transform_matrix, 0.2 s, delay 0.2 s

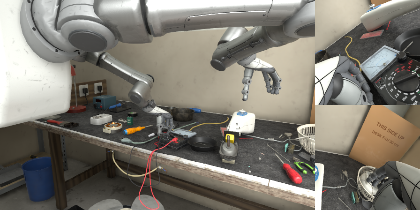R 679 -430 243, 21 0 -98, 75 -64 16, 98, tips 9 -6 134, 25 108 135, 6 108 135, -11 109 131. L 655 -56 17, -4 -12 -99, -93 36 0, 0, tips 18 -43 122, 19 -61 124, 7 -49 68, -11 -47 60. Camera -220 -582 389, 82 53 -22, 54 -84 -1
right matrix: 0.627 0.750 0.209 0.679 0.767 -0.641 -0.003 -0.430 0.132 0.163 -0.978 0.243; gripper: 0.098; thumb: 0.009 -0.006 0.134; index: 0.025 0.108 0.135; middle: 0.006 0.108 0.135; ring: -0.011 0.109 0.131
left matrix: -0.356 -0.934 -0.044 0.655 -0.926 0.358 -0.116 -0.056 0.124 0.000 -0.992 0.017; gripper: 0.000; thumb: 0.018 -0.043 0.122; index: 0.019 -0.061 0.124; middle: 0.007 -0.049 0.068; ring: -0.011 -0.047 0.060

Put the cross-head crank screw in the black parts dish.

right matrix: 0.627 0.750 0.210 0.679 0.768 -0.641 -0.003 -0.430 0.132 0.163 -0.978 0.243; ring: -0.011 0.110 0.131
left matrix: -0.368 -0.929 -0.044 0.655 -0.923 0.370 -0.103 -0.060 0.111 0.003 -0.994 0.048; thumb: 0.018 -0.049 0.120; index: 0.020 -0.055 0.121; middle: 0.007 -0.048 0.068
